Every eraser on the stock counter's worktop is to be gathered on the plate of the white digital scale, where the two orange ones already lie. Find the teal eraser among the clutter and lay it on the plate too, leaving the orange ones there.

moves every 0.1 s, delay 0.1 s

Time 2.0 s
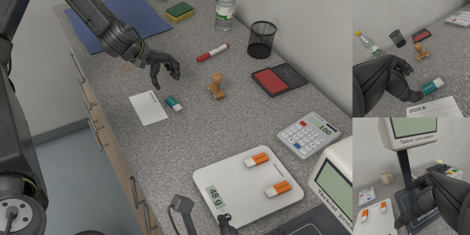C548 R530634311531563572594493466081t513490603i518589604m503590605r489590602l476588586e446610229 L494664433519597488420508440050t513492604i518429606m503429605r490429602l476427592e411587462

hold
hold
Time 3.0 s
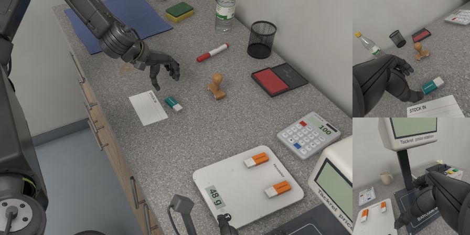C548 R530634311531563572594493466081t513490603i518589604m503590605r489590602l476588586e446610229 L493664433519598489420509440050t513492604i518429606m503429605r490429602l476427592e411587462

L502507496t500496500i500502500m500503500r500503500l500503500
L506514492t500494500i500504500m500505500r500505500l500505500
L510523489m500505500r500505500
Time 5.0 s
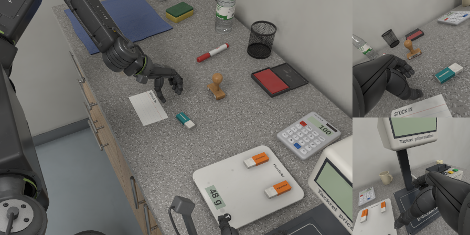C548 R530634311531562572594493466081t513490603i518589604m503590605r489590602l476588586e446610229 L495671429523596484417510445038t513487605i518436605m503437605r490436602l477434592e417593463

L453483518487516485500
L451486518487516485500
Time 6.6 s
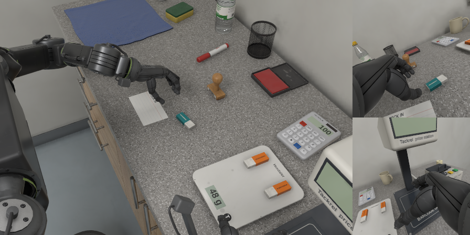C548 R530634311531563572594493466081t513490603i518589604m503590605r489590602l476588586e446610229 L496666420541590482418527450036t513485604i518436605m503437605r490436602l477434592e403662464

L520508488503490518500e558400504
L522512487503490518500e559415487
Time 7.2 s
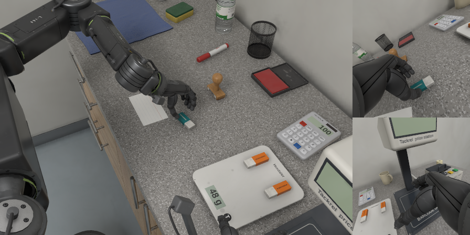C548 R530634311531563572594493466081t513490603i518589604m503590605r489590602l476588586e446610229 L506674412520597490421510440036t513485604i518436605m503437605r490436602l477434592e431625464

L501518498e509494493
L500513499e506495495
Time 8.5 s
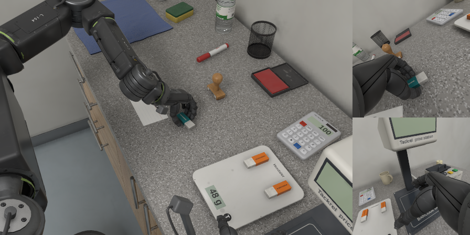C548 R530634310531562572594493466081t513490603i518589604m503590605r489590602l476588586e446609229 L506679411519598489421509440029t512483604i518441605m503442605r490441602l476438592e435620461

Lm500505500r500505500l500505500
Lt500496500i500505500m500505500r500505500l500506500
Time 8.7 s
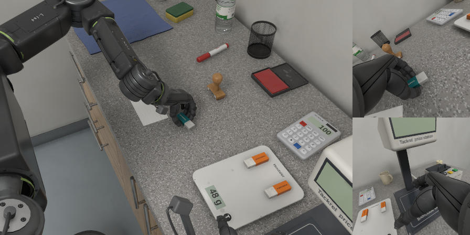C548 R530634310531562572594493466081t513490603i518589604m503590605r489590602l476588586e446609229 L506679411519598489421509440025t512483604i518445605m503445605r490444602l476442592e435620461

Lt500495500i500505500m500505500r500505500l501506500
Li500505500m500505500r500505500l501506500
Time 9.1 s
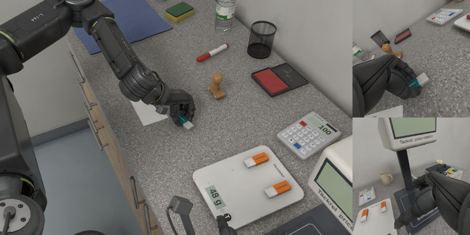C548 R530634310531562572594493466081t513490603i518589604m503590605r489590602l476588586e446609229 L506679411519598489421509440020t512482605i518449606m503450606r490450602l477449592e435620461

Lt501492499i500503499m500501499
L500505501t501486497i500505498m500502498r500502499
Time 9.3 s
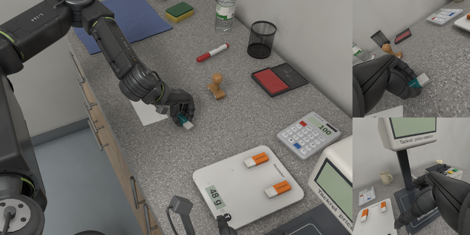C548 R530634311531562572594493466081t513490603i518589604m503590605r489590602l476588586e446609229 L506679411519598489421509440020t513483605i518450606m503451606r489453603l477453592e435620461

Lt501482496i500507497m500504498r500503499
hold
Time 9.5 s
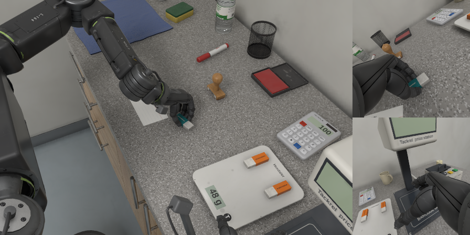C548 R530634311531562572594493466081t513490603i518589604m503590605r489590602l476588586e446609229 L506679411519598489421509440018t513482604i518451605m503451605r489453603l477454592e435620461

Lt501482496i499508498m500504499r500502499l500502500
Lr501503499
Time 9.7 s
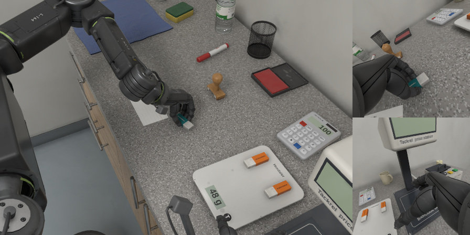C548 R530634310531562572594493466081t513490603i518589604m503590605r489590602l476588586e446609229 L506679411519598489421509440018t513482604i518451605m503452605r489453603l477454592e435620461

hold
Lr501502499
hold
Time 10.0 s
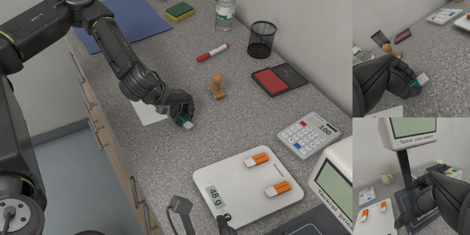C548 R530634311531562572594493466081t513490603i518589604m503590605r489590602l476588586e446609229 L506679411519598489421509440017t513482605i517451606m503452605r490453602l477456592e435620461

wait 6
L501499500t500481496
L501489499
L506478491500502500500
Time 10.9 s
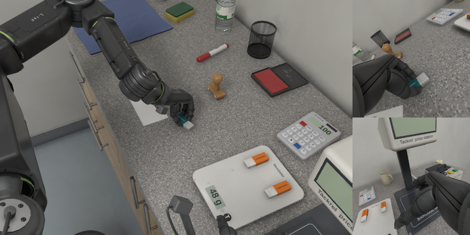C548 R530634311531563572594493466081t513490603i518589604m503590605r489590602l476588586e446609229 L506679411518598490421509440017t513481605i517451606m503452605r490453602l477456592e435620461

L511468479500506499500t499485496i500508497r500502499e511481489
L518468464500509499500t499487497i500507497m501503499e521481480
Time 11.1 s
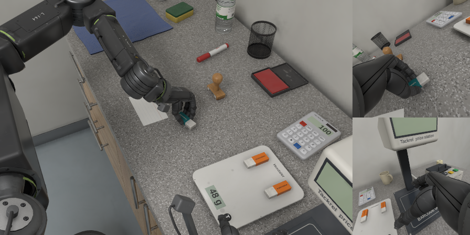C548 R530634311531563572594493466081t513490603i518589604m503590605r489590602l476588586e446609229 L508674409518598489419509442017t513481605i517450606m503451606r490453602l477456592e436617459

L525475453500512499500e529485472
L530484445499514499500r500502499
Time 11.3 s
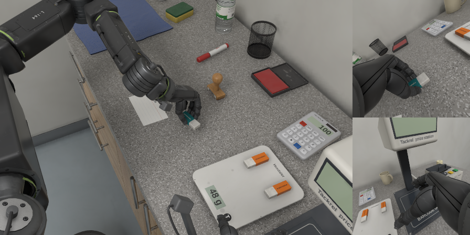C548 R530634311531563572594492466081t513490603i518589604m503590605r489590602l476588586e446609229 L511670404518598488417509445017t513481605i518451606m503451606r489453602l477456592e438615458

L533491442499515499500t499485496
L533495441499515499500t499484496i500508497m500504498
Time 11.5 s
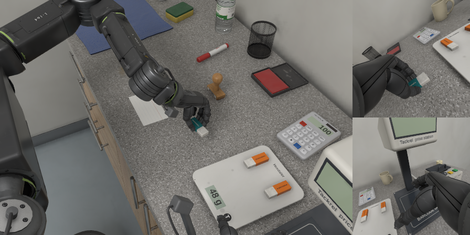C548 R530634311531563572594493466081t513490603i518589604m503590605r489590602l476588586e446610229 L516668394517598487413509452017t513481605i518450605m504451606r489453602l477456592e444613452

L532497441499515499500t499482495i499509497e532503458
L532499441499515499500m500505498e530505456
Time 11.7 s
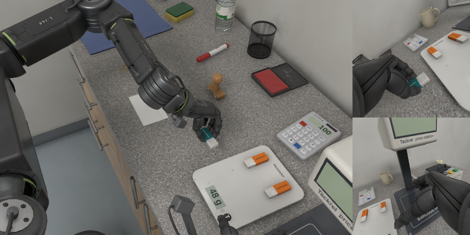C548 R530634311531563572594493466081t513490603i518589604m503590605r489590602l476588586e446610229 L524667382516598485408509462017t512481605i518451605m504451606r489452602l477456592e452614442

L532501441499515498500e528507454
L530503444499515498500i500509497e524510456
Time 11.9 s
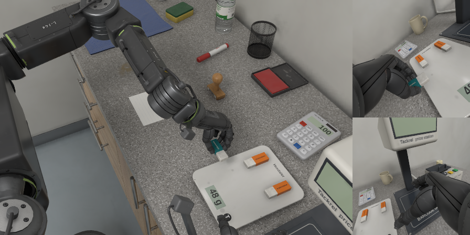C548 R530634311531563572594493466081t513490603i518589604m503590605r489590602l476588586e446610229 L529667372514598483405509470017t512480605i517450606m504451606r489452602l477456592e457615434

L528504450499514498500e520514459
L522506459499513498500e515523468
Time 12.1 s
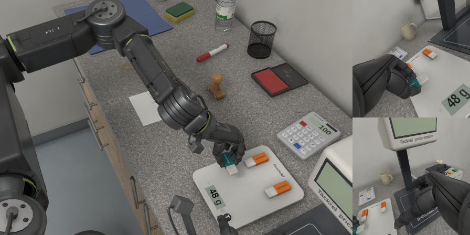C548 R530634311531563572594493466081t513490603i518589604m503590605r489590602l476588586e446609229 L533668365513597482403509476017t512480605i517450606m504451606r489452602l477456592e459615431

L517509469499511499500e510528477
L510509481499507499500e506524485
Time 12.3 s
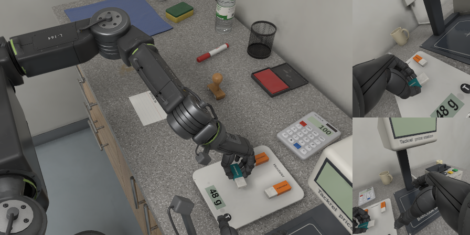C548 R530634311531563572594493466081t513490603i518589604m503590605r489590602l476588586e446610229 L537669357512597481402509485017t512480605i518450606m504451606r489452602l477456592e463621423

L505506491
hold
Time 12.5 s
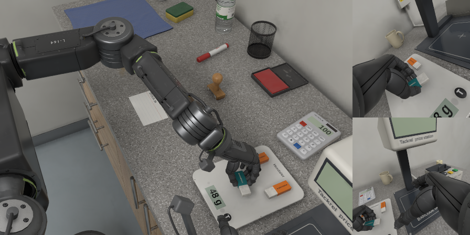C548 R530634311531563572594493466081t513490603i518589604m503590605r489590602l476588586e446609229 L539670355512597480401509487017t512480605i518450606m504451606r489452602l477456592e463622421

Lt499488497i499507497m500504498
hold
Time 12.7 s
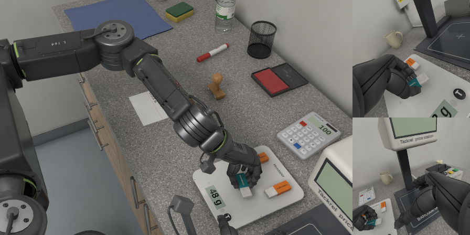C548 R530634311531563572594493466081t513490603i518589604m503590605r489590602l476588586e446610229 L539671354512597480401510488017t512480605i518450606m504451606r489452602l477456592e463624421

Li500507498
L498500501i500506498m500503499r501502499
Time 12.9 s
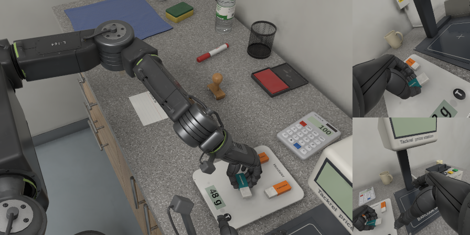C548 R530634311531563572594493466081t513490603i518589604m503590605r489590602l476588586e446610229 L539671354512597480401510488017t512481605i517451605m504451605r489452602l477456592e463624421

L498504501
L497508500499501500500e500512500
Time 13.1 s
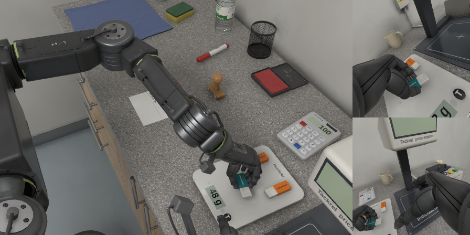C548 R530634311531563572594493466081t513490603i518589604m503590605r489590602l476588586e446610229 L539671354512597480401510487018t512481605i518450605m503451606r490452602l477456592e463624421

L498510500e500518500
L498510500e500518499
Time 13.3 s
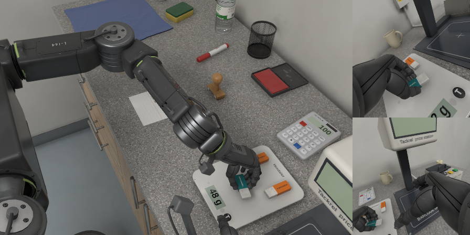C548 R530634311531563572594493466081t513490603i518589604m503590605r489590602l476588586e446609229 L539673354512597479401510488018t512481605i518450605m503451606r490452602l477456592e463627421

L498507501
L498504500
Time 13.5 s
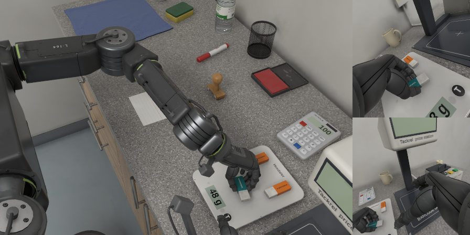C548 R530634311531563572594493466081t513490603i518589604m503590605r489590602l476588586e446610229 L539674354512597479401509488018t512481605i518450605m503451606r490452602l477456592e463628421

L498503500
hold
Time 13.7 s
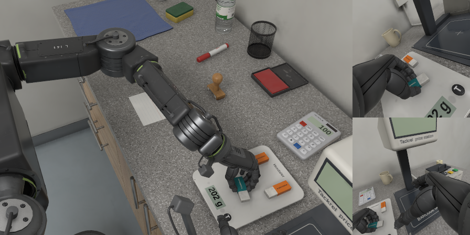C548 R530634311531563572594493466081t513490603i518589604m503590605r489590602l476588586e446609229 L539675354512597479401510488017t512480604i518450605m503451606r490452602l477456592e463630421

L499502500t500485496i500508497m500505498r500502499
Lt500484496i500509497
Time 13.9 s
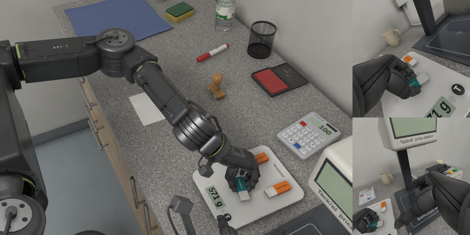C548 R530634311531563572594493466081t513490603i518589604m503590605r489590602l476588586e446609229 L538675354512597479401509488017t512480604i518450605m503451606r490452602l477456592e463630421

Lt500483496
Lt500484496
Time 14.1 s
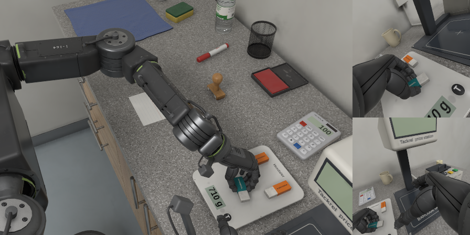C548 R530634311531563572594493466081t513490603i518589604m503590605r489590602l476588586e446609229 L539675354512597479401509488017t512480604i518450605m503451606r490452602l477456592e463630421

Lt500492499i499504499m500502499r500501500
L499501500t500501500i499500500m501500500r501500500
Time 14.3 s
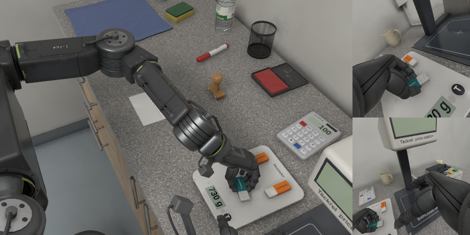C548 R530634311531563572594493466081t513490603i518589604m503590605r489590602l476588586e446609229 L539675354512597479401509488017t512480604i518450605m503451606r490452602l477456592e463630421

Li500499500m500499500r500499500l500499500
Lt500502500i500498500m500498500r500498500l500498500
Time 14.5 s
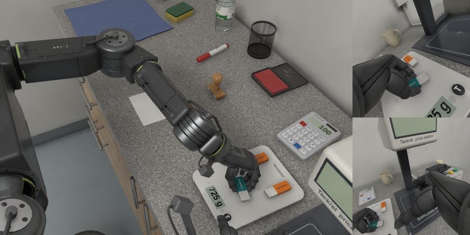C548 R530634311531563572594493466081t513490603i518589604m503590605r489590602l476588586e446609229 L539675354512597479401509488019t513481604i517449606m504450606r490451602l477456592e463630421

L498500500t500503500i501498500m500498500r500497500l500497500
L498499500t500504500i500497500m500496500r500496500l500496500
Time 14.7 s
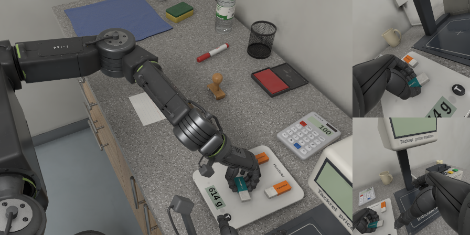C548 R530634311531563572594493466081t513490603i518589604m503590605r489590602l476588586e446609229 L539675354512597479401509488021t512481604i518447606m503449606r490449602l477454592e463630421

L498495500t500510500i500490499m500488499r500488500l500487500
L498488500t500513499i500488499m500485499l500482500
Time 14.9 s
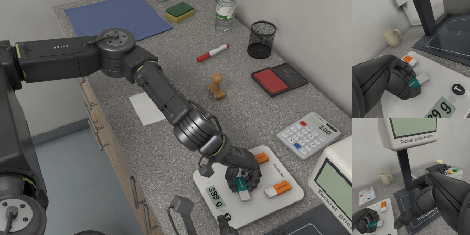C548 R530634311531563572594493466081t513490603i518589604m503590605r489590602l476588586e446609229 L539675354512597479401509488024t513483604i518446606m503447606r490447602l477452592e463630421

L496476501t500508500i500490500m500489500r500490500l500485500
L493464502t500501500m500495500r500493500l500490500
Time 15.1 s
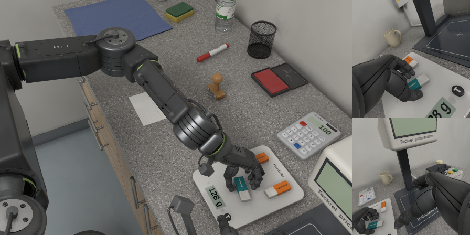C548 R530634311531563572594493466081t513490603i518589604m503590605r489590602l476588586e446609229 L538672354512597479401510488044t513492604i518436605m503435605r490438602l477438592e463628422

L488455504t500495500l500495499
L483452505t500495500
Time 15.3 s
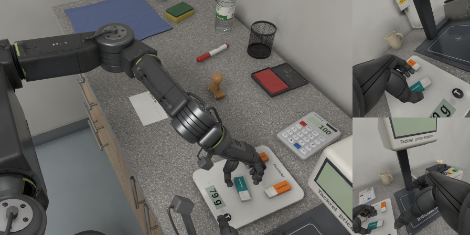C548 R530634311531563572594493466081t513490603i518589604m503590605r489590602l476588586e446609229 L537665355512597479401510488044t512491604i518435606m503434605r490434603l477434592e463625423

L480456506e495474511
L479463506l500499500
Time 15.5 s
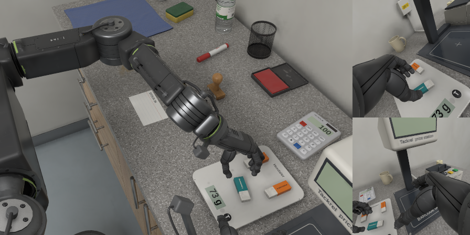C548 R530634311531563572594493466081t513490603i518589604m503590605r489590602l476588586e446609229 L535659355512597479401510488041t513488604i518435606m503434605r490434603l477433591e462623424

L483474505
L489485503500500500500
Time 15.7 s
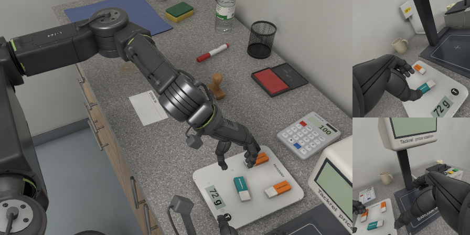C548 R530634311531563572594493466081t513490603i518589604m503590605r489590602l476588586e446610229 L532653356512597479401510488040t513487604i518435606m503434605r490434603l477432591e461619426

hold
hold
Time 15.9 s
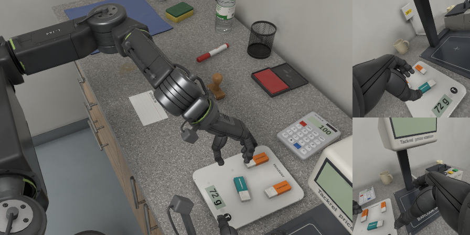C548 R530634311531563572594493466081t513490603i518589604m503590605r489590602l476588586e446610229 L530651357512597479401510488040t513487604i518435606m503434605r490434603l477432592e460617428

hold
hold
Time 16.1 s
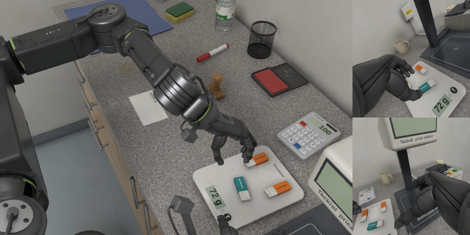C548 R530634311531563572594493466081t513490603i518589604m503590605r489590602l476588586e446610229 L530651357512597479401510488040t513487604i518435606m503434605r490434603l477432592e460617428

hold
hold
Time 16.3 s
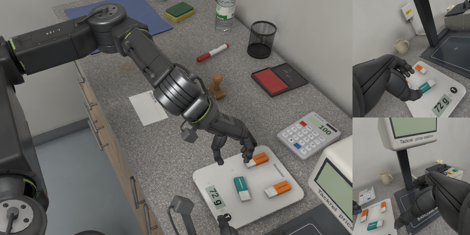C548 R530634311531563572594493466081t513490603i518589604m503590605r489590602l476588586e446610229 L530651357512597479401510488040t513487604i518435606m503434605r490434603l477432592e460617428

hold
hold
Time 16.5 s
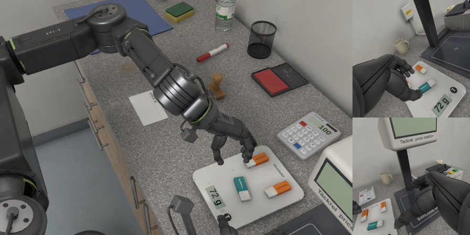C548 R530634311531563572594493466081t513490603i518589604m503590605r489590602l476588586e446610229 L530651357512597479401510488040t513487604i518435606m503434605r490434603l477432592e460617428

hold
hold
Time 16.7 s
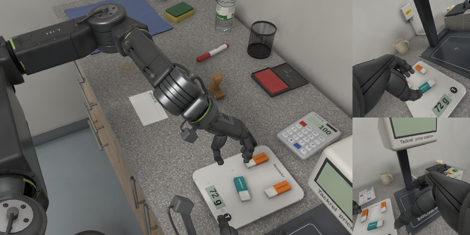C548 R530634311531563572594493466081t513490603i518589604m503590605r489590602l476588586e446610229 L530651357512597479401510488040t513487604i518435606m503434605r490434603l477432592e460617428

done
